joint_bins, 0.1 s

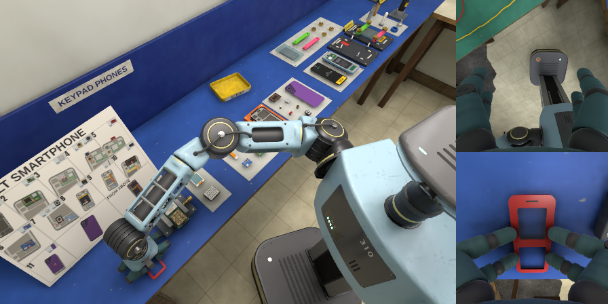R joints 100 17 -117 58 -68 75 6, 594 -134 798, 0 0 -100, -86 -50 0, 33, tips 19 -24 109, 19 25 110, -19 25 110, -19 -24 110. L joints 158 44 -118 101 -41 104 -39, 363 195 1124, 0 0 -100, 0 -100 0, 112, tips 19 66 131, 19 -66 131, -19 -66 131, -19 66 131. Torso joints 567. Base. Camera 434 82 1600, -17 -53 -83, -96 28 2

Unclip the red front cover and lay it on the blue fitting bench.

128 128 128 128 128 128 128 42 128 116 138 128 144 144 128 144 145 128 112 144 128 128 128 128 128 128 128 255 128 128 128 128 128 128 128 128 128 128 128 128 128 128 128 128
